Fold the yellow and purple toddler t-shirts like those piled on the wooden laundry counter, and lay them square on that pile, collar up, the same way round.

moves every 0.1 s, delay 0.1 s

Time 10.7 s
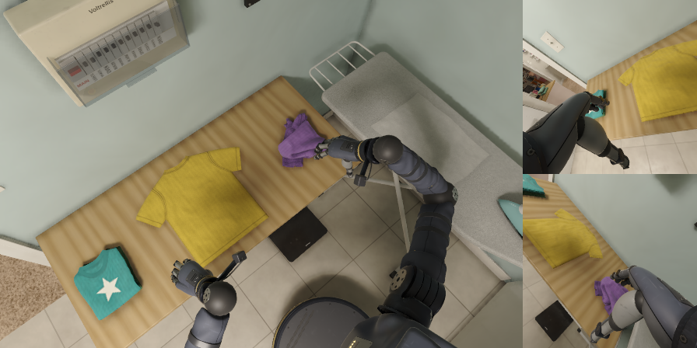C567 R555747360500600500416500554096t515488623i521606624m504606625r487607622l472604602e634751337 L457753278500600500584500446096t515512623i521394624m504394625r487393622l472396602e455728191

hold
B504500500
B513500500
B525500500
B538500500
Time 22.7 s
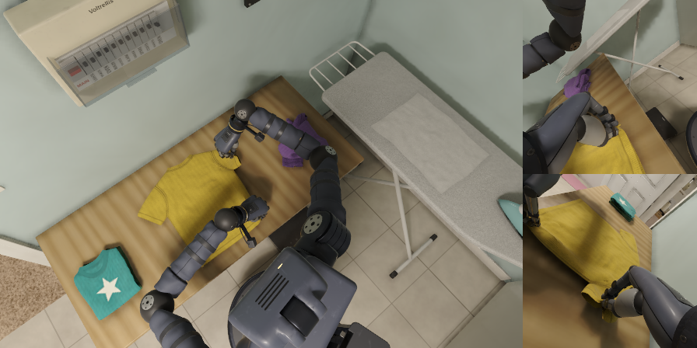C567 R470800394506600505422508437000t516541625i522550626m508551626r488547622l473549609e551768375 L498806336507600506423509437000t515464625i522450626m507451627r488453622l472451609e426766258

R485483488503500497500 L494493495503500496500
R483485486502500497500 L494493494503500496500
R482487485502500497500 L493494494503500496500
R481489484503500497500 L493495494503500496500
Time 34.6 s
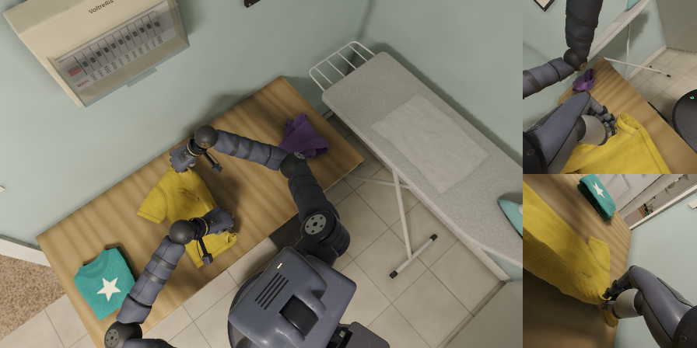C567 R431791377492597524414506449000t514537625i521552626m502550626r488547622l472548610e527773371 L469792321508599506418510444000t514461624i521449626m504450625r488453622l472451610e409757239

R482483488503500496500 L482484488503501495500
R482484487503500496500 L481485487503500495500
R481485486503500496500 L481487487503500495500
R480488486503500496500 L480490486503500495500
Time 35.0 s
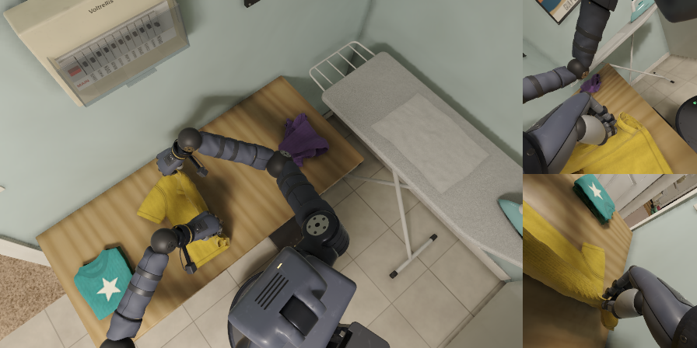C567 R423784371498596529415514449000t514537625i521552626m502550626r488547622l472548610e515769370 L462785316516598511419519445000t514461624i521449626m504450625r488453622l472451610e405757229

R480492486502500496500 L480493486503500495500e496502476
R486496490 L486496490502500496500
R494498496501499499500
L500500500
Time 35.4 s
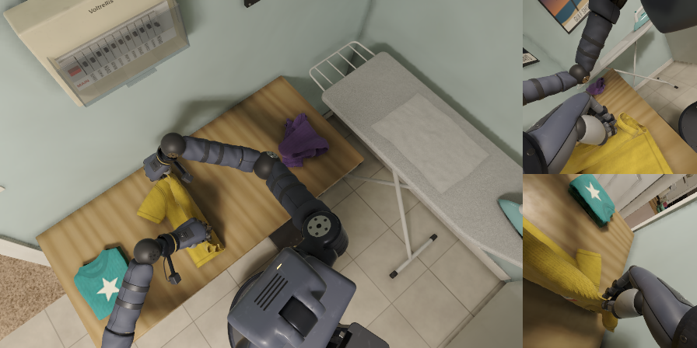C567 R416781366503595531416519450000t514537625i521552626m502550626r488547622l472548610e504764367 L455782311522596515420527446000t514461624i521449626m504450625r488453622l472451610e404758219

hold
R501500500
hold
hold
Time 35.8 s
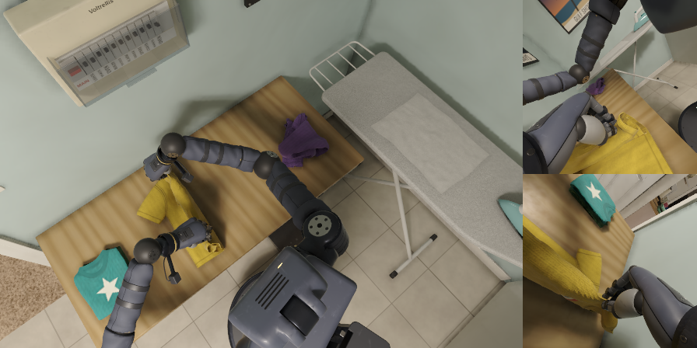C567 R416781367503595532416519449000t514537625i521552626m502550626r488547622l472548610e504764367 L455782311522596515420526446000t514461624i521449626m504450625r488453622l472451610e404758219

hold
hold
hold
hold
R490502494502500498500 L491503494502500497500
